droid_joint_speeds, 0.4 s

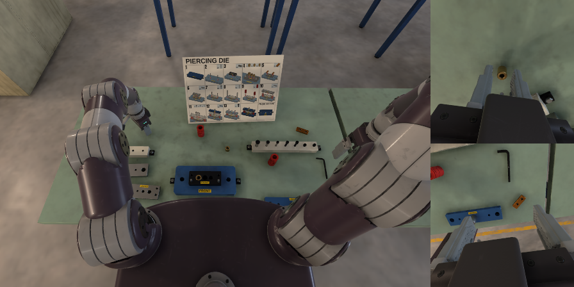R joints 47 20 19 108 0 32 -47, 307 -448 1099, 0 0 -100, 0 -100 0, 94. L joints 15 67 24 51 0 38 -61, 541 315 889, -1 0 -100, -72 -69 1, 31. Torso joints 861. Base. Head -1 61. Camera 9 -1 1719, 48 -1 -88, -1 -100 0

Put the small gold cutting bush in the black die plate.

[0.00, 0.00, 0.00, 0.00, 0.00, 0.00, 0.00, 0.00, 0.00, 0.02, -0.01, -0.02, 0.00, 0.01, 0.02, 1.00, 0.000, 0.000, 0.000, 0.000, 0.00, 0.00]
